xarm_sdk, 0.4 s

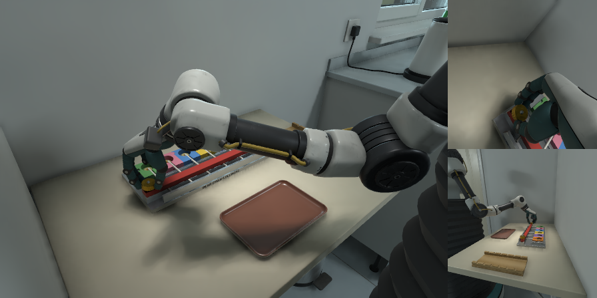R 504 -341 56, 0 0 -100, 93 -38 0, 21, tips 10 28 124, 24 63 125, 7 65 125, -10 43 56, -22 42 51. Base. Camera 373 118 425, -4 -85 -53, -100 3 2
arm.set_servo_cartesian([503.9, -341.3, 55.6, 179.7, 0.0, 67.7])
arm.set_gripper_position(189)
arm.move_thumb(10.0, 27.9, 123.7)
arm.move_index(24.1, 63.0, 124.9)
arm.move_middle(7.4, 65.3, 125.1)
arm.move_ring(-10.1, 43.3, 55.7)
arm.move_little(-22.0, 42.1, 50.5)
base.move(0.0, 0.0, 0.0)

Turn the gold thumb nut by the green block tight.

arm.set_servo_cartesian([504.1, -342.4, 59.8, 179.8, -0.2, 72.2])
arm.set_gripper_position(218)
arm.move_thumb(9.4, 25.2, 123.5)
arm.move_index(24.1, 65.6, 124.8)
arm.move_middle(7.5, 68.7, 124.9)
arm.move_ring(-10.2, 43.5, 55.5)
arm.move_little(-21.6, 42.1, 50.4)
base.move(0.0, -0.1, 0.0)
